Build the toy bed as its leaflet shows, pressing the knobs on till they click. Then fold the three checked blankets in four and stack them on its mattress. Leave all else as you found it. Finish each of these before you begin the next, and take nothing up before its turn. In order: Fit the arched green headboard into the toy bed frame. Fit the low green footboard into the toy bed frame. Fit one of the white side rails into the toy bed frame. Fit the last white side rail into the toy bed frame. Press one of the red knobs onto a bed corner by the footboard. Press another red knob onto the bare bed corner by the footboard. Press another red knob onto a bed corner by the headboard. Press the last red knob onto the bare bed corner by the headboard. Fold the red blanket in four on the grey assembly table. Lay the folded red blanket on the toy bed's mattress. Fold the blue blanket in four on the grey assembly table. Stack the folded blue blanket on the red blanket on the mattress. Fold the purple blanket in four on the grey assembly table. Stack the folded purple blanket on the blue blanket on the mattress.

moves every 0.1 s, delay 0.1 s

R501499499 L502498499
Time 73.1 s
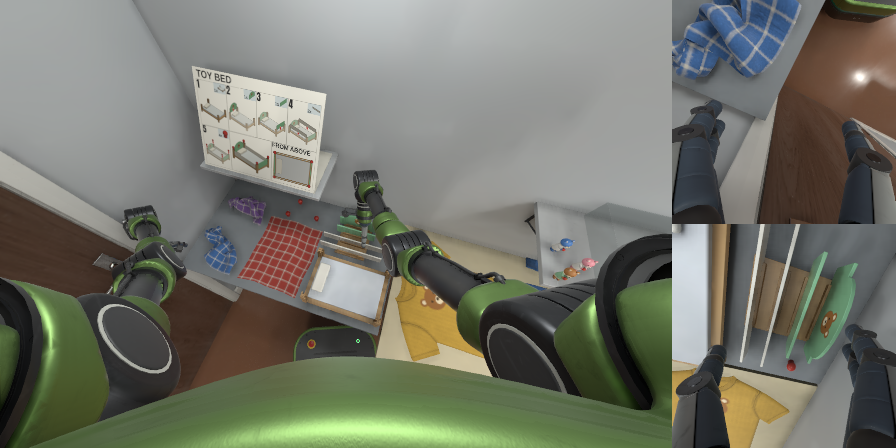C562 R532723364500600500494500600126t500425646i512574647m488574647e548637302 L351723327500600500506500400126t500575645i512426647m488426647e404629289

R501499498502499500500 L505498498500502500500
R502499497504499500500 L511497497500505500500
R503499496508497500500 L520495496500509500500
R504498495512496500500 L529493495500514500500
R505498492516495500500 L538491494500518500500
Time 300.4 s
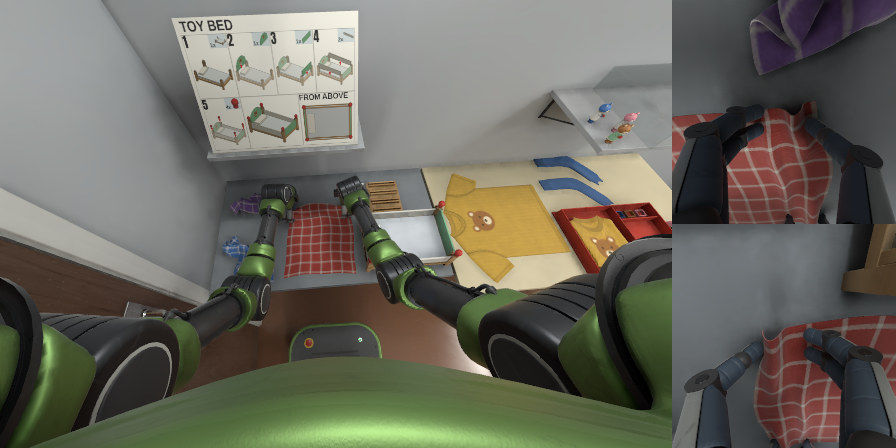C562 R511721383500600497514497401044t500468645i512530647m488530647e542647288 L455720377500600497518503598045t500533646i512470646m488471647e448650276

R501500497t500505500i500495500m500495500 Lt500494500m500505500
Rt500505500i500495500m500495500 L500502496t500494500i500504501m500505500
R501500496499500500500t500505500i500495500m500495500 Lt500497499i500504500m500505500
R500500496t500505500i500495500m500495500 L499502494t500499499i500505500m500505500
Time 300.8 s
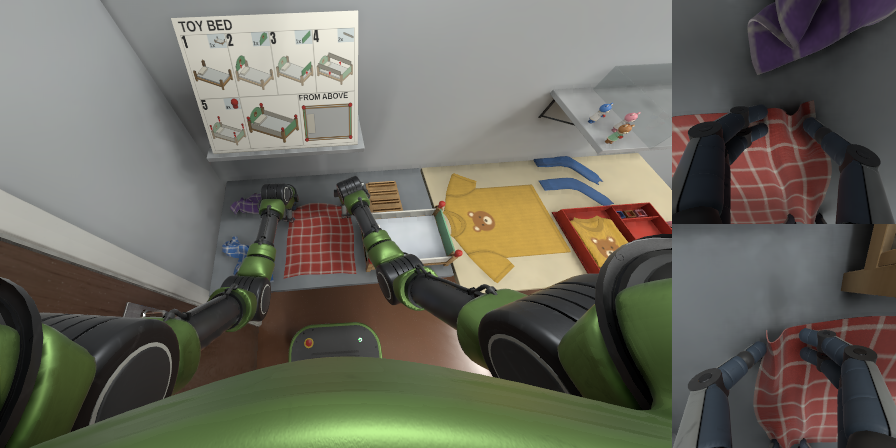C563 R511721383500600497514497401035t500472645i512524647m488524647e542647287 L455720377500600498518502598038t500530646i512474646m488476647e448650276

R500500496t500505500i500495500m500495500 L499502495498500500500i500505500m500505500
Rt500505500i500495500m500495500 L499502495i500505500m500505500
R500500497t500505500i500495500m500495500 Lt500499500i500505500m500505500
R501500497t500505500i500495500m500495500 L499502495t500499500i500505500m500505500
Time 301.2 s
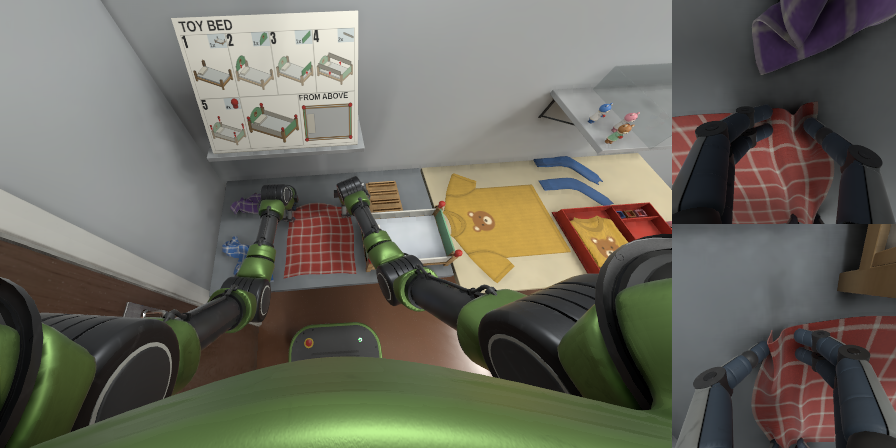C563 R511721382500600496514496401025t500477646i512519647m488519647e542647287 L455721377500600497518503598033t500531645i512480647m488482647e448650275

R501500496499500500500t500505500i500495500m500495500 Lt500499500i500505500m500505500
Rt500505500i500495500m500495500 L499502495t500499500i500505500m500505500
Rt500506500i500494500m500495500 L499502495t500499500i500505500m500505500
R500501497t500506500i500494500m500495500 L499502495498500501500t500499500i500505500m500505500
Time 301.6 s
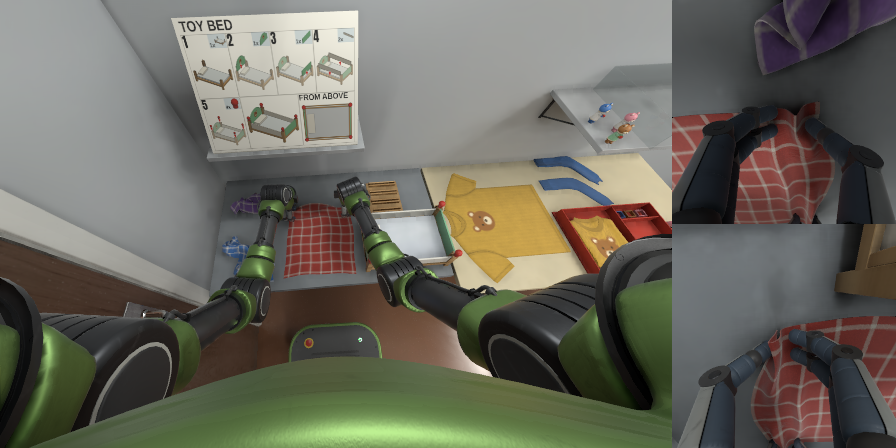C563 R511721381500600496514496401015t500481646i512513647m488513647e542647286 L455720376500600497518503598029t500533646i512485647m488487647e448650275

Rt500506500i500494500m500495500 Lt500499500i500505500m500505500
Rt500506500i500494500m500495500 Lt500499500i500505500m500505500
Rt500506500i500494500m500495500 Lt500499500i500505500m500506500
Rt500507499i500494499m500495499 Lt500499500i500505500m500506500
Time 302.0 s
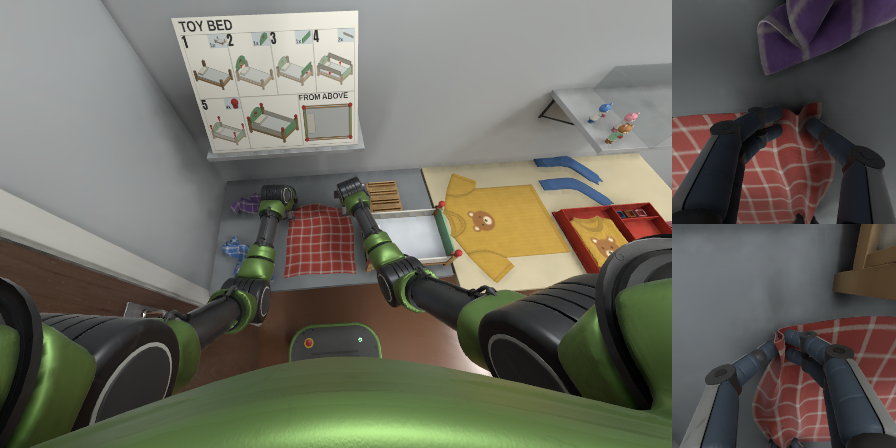C563 R511721381500600496514496401004t500486646i512507647m488508647e542647286 L455720376500600496518504598026t500534646i512491647m488493647e448650275

Rt500507499i500493499m500494500 Lt500499500i500505500m500506500
R500501499t500507499i500497499 Lt500499500i500505500
Rt500506497i500494497m500495498 Li500501499m500501499
Rt500515493i500487494m500488494 Lt500490498i500506497m500506497
